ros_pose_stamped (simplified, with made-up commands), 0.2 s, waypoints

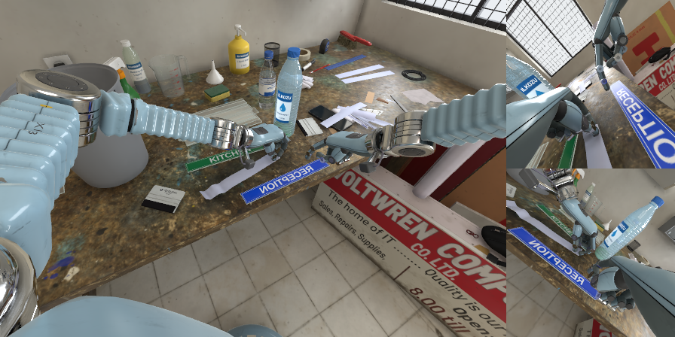R 568 -62 964, -11 -12 -99, 68 72 -16, 0, tips 35 119 86, 32 166 127, 6 62 69, -9 58 63, -21 58 57. L 607 100 928, 9 -7 -99, -80 59 -11, 0, tips 17 -78 126, 17 -100 127, 7 -72 75, -10 -63 64, -21 -61 56. Head 17 49. Camera 101 23 1435, 63 20 -75, 30 -96 0
right_pose: {position: {x: 0.5683, y: -0.0624, z: 0.9635}, orientation: {x: -0.367, y: -0.927, z: 0.074, w: 0.028}}
right_gripper: {position: 0.0000}
right_thumb: {thumb_x: 0.0345, thumb_y: 0.1193, thumb_z: 0.0857}
right_index: {index_x: 0.0317, index_y: 0.1663, index_z: 0.1269}
right_middle: {middle_x: 0.0061, middle_y: 0.0625, middle_z: 0.0689}
right_ring: {ring_x: -0.0092, ring_y: 0.0582, ring_z: 0.0626}
right_little: {little_x: -0.0210, little_y: 0.0578, little_z: 0.0566}
left_pose: {position: {x: 0.6073, y: 0.1000, z: 0.9277}, orientation: {x: -0.451, y: 0.891, z: -0.049, w: 0.023}}
left_gripper: {position: 0.0000}
left_thumb: {thumb_x: 0.0171, thumb_y: -0.0776, thumb_z: 0.1264}
left_index: {index_x: 0.0170, index_y: -0.1003, index_z: 0.1272}
left_middle: {middle_x: 0.0067, middle_y: -0.0718, middle_z: 0.0753}
left_ring: {ring_x: -0.0096, ring_y: -0.0628, ring_z: 0.0637}
left_little: {little_x: -0.0210, little_y: -0.0615, little_z: 0.0556}
head: {pan: 0.301, tilt: 0.849}

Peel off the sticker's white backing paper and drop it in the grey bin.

right_pose: {position: {x: 0.5686, y: -0.0623, z: 0.9634}, orientation: {x: -0.367, y: -0.927, z: 0.075, w: 0.028}}
right_thumb: {thumb_x: 0.0347, thumb_y: 0.1191, thumb_z: 0.0857}
right_index: {index_x: 0.0315, index_y: 0.1668, index_z: 0.1274}
right_middle: {middle_x: 0.0059, middle_y: 0.0618, middle_z: 0.0693}
right_ring: {ring_x: -0.0095, ring_y: 0.0581, ring_z: 0.0625}
right_little: {little_x: -0.0208, little_y: 0.0580, little_z: 0.0571}
left_pose: {position: {x: 0.6071, y: 0.1008, z: 0.9255}, orientation: {x: -0.451, y: 0.891, z: -0.050, w: 0.023}}
left_gripper: {position: 0.0003}
left_thumb: {thumb_x: 0.0160, thumb_y: -0.0794, thumb_z: 0.1253}
left_index: {index_x: 0.0170, index_y: -0.0978, index_z: 0.1267}
left_middle: {middle_x: 0.0067, middle_y: -0.0681, middle_z: 0.0754}
left_ring: {ring_x: -0.0095, ring_y: -0.0631, ring_z: 0.0658}
left_little: {little_x: -0.0200, little_y: -0.0610, little_z: 0.0577}
